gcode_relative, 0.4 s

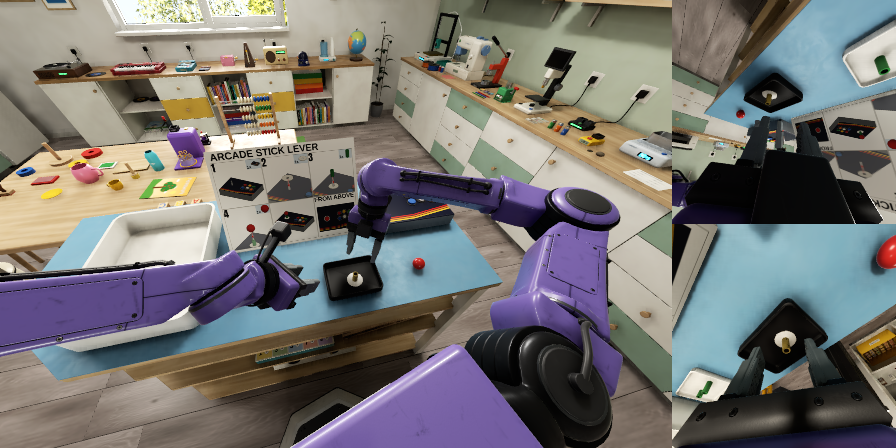R 410 -253 84, -18 21 -96, -77 -64 0, 57. L 366 -79 151, 26 -57 -78, 92 39 1, 40. Head -26 47. Camera 122 -35 575, 61 -30 -73, -44 -90 0

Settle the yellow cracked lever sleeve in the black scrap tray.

T1 G91 G1 X-0.1 Y-0.3 Z0.0
T2 G91 G1 X-6.8 Y-69.1 Z-50.5 A-8.1 B-3.8 C11.5 S30.0
